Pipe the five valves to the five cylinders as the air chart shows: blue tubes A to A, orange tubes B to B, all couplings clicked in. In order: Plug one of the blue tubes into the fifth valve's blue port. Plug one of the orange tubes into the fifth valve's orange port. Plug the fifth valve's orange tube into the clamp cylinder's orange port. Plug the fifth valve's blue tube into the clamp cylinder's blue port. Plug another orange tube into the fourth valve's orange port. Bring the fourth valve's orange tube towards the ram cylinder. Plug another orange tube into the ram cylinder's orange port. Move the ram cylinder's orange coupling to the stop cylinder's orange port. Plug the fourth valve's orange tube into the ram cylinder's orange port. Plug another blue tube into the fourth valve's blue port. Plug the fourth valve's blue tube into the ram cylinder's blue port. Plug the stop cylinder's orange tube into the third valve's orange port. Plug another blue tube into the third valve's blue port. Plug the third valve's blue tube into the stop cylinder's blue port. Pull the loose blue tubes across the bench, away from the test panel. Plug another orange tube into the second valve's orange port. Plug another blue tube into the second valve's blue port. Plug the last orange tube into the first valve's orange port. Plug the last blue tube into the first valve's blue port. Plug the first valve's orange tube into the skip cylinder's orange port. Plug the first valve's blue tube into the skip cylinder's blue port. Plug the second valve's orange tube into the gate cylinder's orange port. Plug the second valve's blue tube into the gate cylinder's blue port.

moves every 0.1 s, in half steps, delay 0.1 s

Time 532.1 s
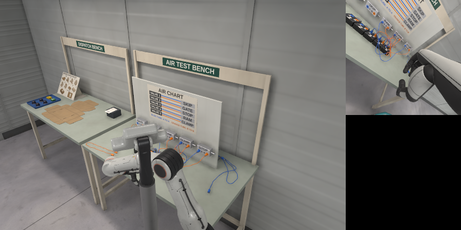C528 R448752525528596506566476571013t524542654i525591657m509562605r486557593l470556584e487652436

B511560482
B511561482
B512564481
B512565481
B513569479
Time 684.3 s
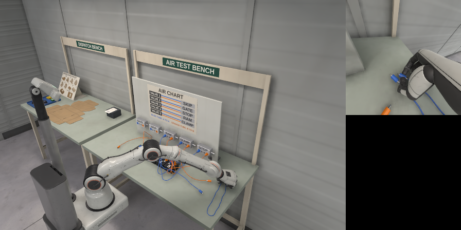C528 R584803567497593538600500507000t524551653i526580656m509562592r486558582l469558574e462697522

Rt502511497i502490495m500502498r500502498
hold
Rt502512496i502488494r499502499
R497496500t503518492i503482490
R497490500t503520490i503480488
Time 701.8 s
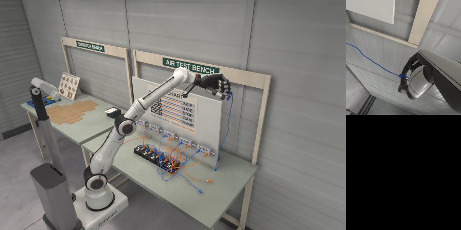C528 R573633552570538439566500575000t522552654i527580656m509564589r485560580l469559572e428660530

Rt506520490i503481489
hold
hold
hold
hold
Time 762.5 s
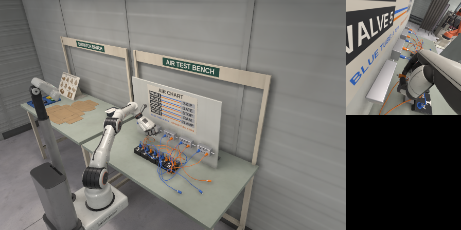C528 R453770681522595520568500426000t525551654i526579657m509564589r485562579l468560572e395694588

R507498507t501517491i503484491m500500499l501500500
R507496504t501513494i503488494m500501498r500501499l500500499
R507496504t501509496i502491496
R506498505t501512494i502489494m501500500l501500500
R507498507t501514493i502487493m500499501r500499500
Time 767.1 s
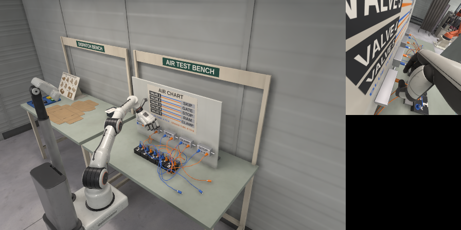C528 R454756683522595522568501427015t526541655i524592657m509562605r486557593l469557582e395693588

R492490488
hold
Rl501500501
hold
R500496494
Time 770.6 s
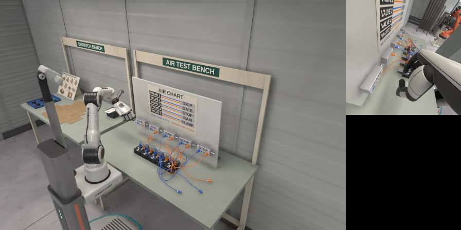C528 R404744704522595521568500426013t524542655i524592657m509562605r486557594l470556585e363656612

B515525499
B509515500
hold
hold
hold
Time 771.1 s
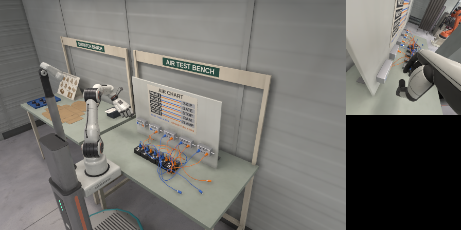C528 R400744717522595521568500426013t524542655i524592657m509562605r486557594l470556585e358655625

hold
R507502483500504500500
R520504462500510500500
R533508441501516499500
R541508427501520499500
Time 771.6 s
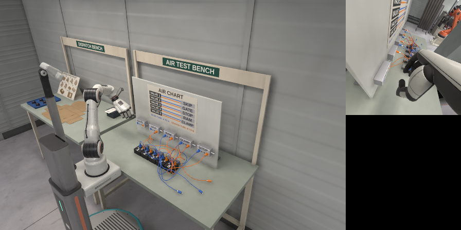C528 R401744714523595521566500425013t524542655i524592657m509562605r486557594l470556585e359655623

R546510415499520499500
R547508411499522499500
R550508408499524499500
R551506406499522499500
R551506406499522499500
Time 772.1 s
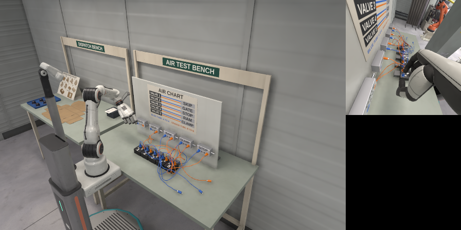C528 R413747694527595517551501414013t524542655i524592657m509562605r486557594l470556585e363650612

R551506406499522499500
R551504409497522497500
R551504409497520497500
R553504408497520500500
R551504406499522499500
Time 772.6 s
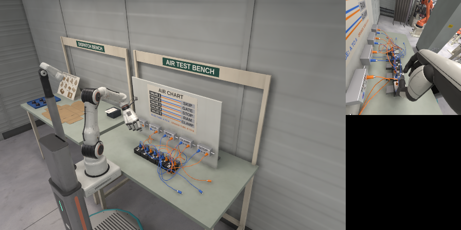C528 R427749669531594512534500406013t524542655i524592657m509562605r486557594l470556585e365646601

R551504409497522497500
R551504409497520497500
R551504409497520497500
R551506409497520497500
R550506411497520497500
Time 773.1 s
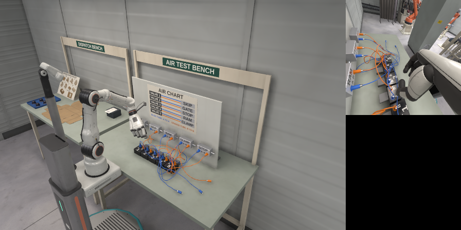C528 R442751641533594505514500401013t524542655i524592657m509562605r486557594l470556585e365644592

R553506408497520497500
R551508409497520497500
R551510409497520497500
R550510411498518496500
R551512409498518496500
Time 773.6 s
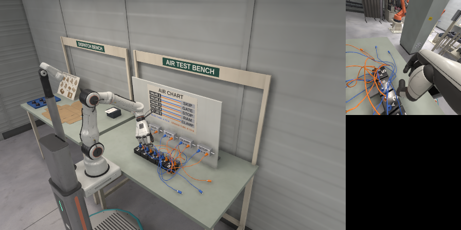C528 R455753619534594499498500400013t524542655i524592657m509562605r486557594l470556585e367644589

R551516409499520499500
R553520411499520499500
R552524412497520497500
R549526415497520497500
R547530414497520497500
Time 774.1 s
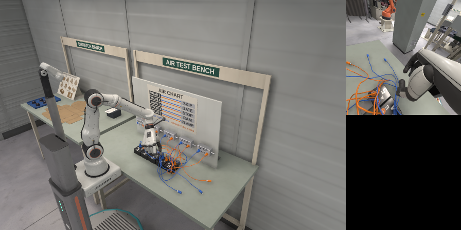C528 R470759593534594493479500402013t524542655i524592657m509562605r486557594l470556585e374645589

R549534415497520497500
R548538416497520497500
R548544419498520496500
R545552422498518496500
R542558425497518497500
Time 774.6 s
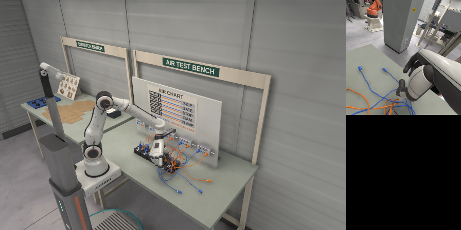C528 R483769570533593486461500408013t524542655i524592657m509562605r486557594l470556585e390650589

R540564428499518499500
R536570436499516499500
R528570450497512497500
R521564465497508497500
R513550479500506497500
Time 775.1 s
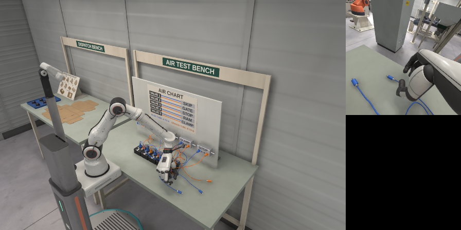C528 R493787552531593481448500415013t524542655i524592657m509562605r486557594l470556585e410660586

R505536491
R500522497
R499512499
hold
hold
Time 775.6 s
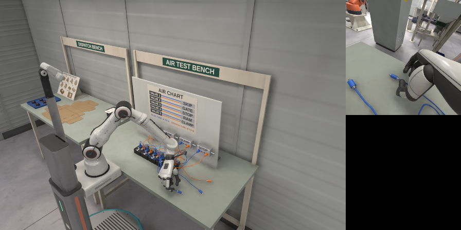C528 R495796549531593480445500416013t524542655i524592657m509562605r486557594l470556585e416665586

hold
hold
hold
R497500503
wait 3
R511500491500504500500
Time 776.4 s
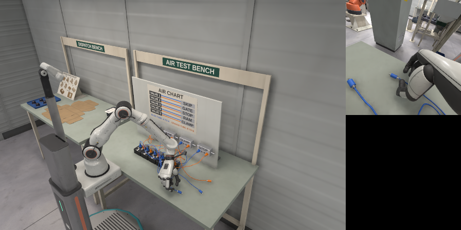C528 R495796549532593480445500416013t524542655i524592657m509562605r486557594l470556585e417665586

R525502484500506500500
R529510483500506500500
R525516484500506500500
R515520489
R508522494
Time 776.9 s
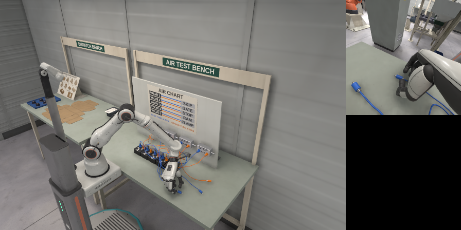C528 R500799546530593478441500419013t524542655i524592657m509562605r486557594l470556585e422670585

R501518499
R500510500
R497504500
R497502500
hold
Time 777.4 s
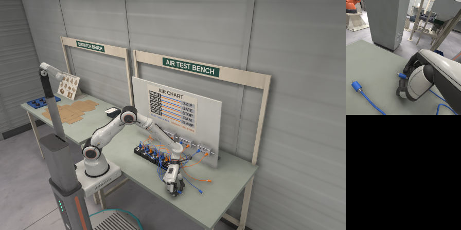C528 R501803545530593478441500419013t525542655i525592657m509562605r486557594l470556585e425673584

hold
Rt500504500i501495500
hold
hold
Rt499502500i500495500
Rt499502500i500495500
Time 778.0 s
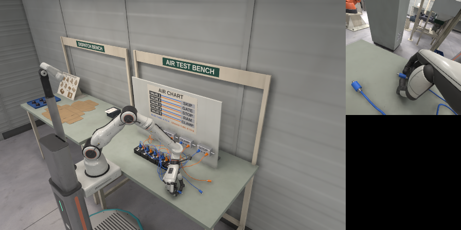C528 R501803545530593478441500419007t525546654i526587656m509562605r486557594l470556585e424673584

Ri500495500
Rt500503500i501495500
Rt500503500i501495500
Rt500504500i500499500
Rt500502499i500497498m500500499r500500499l500500499
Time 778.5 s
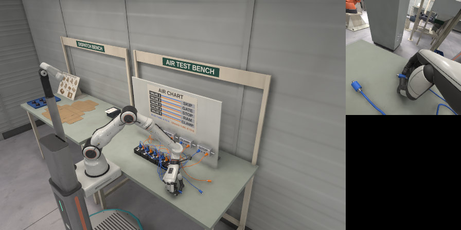C528 R501803545530593478441500419001t525548654i526580657m509562605r486557594l470556585e424673584

Rt501506497i501494496m500500496r500500496l500500496
Rt501509495i502490494m500500495l501500496
Rt500507497i501492496m500500495r500500496l501501496
Rt500505498i501495498m500500495r500500496l501501496
Rt500503499i501496499m500500496r500500496
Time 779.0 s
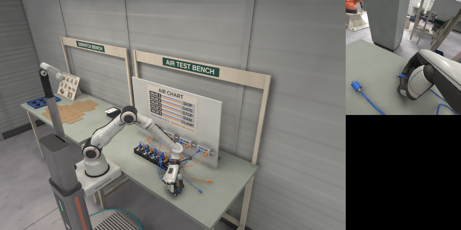C528 R501803545530593478441500419000t525550653i526580656m509562599r486557589l470557580e425673584

Ri501496499m500500496r500501496l500501497
Rt500504499m500500496r500501496l500501497
Rm500500496r500501496l500501497
R499500501m500500496r499501496l500501497
Rt500505498i500494497m500501497l500501497
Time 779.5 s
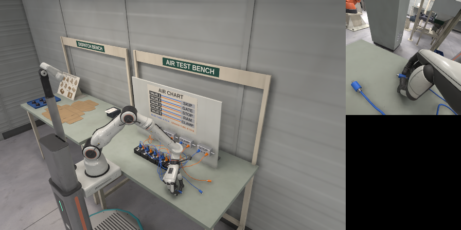C528 R501803545530593478441500419000t525549654i526580656m509562593r486558583l470558575e425673584

Rt501506498i501493497m500501497r499502498
Rt501507497i501492496m500502498r500502498
Rt501509497i502491496
R497498500t502514494i503486493m500501501r500501500
R497492500t502520491i504482489m500500501
R499482499t502518491i503483490r499501499
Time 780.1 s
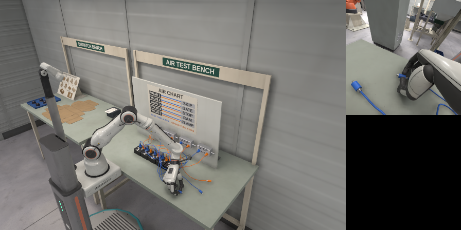C528 R501803545530593478441500419000t525550654i527579656m509564589r486560580l469559572e424673584

R500474500t501515494i502486493m500500498r499502498l500501499
R497466500t501510496i502490496m500501497
R497460500t501509496i501491496m500501498
R499458499i502491495
R500464500m500499501
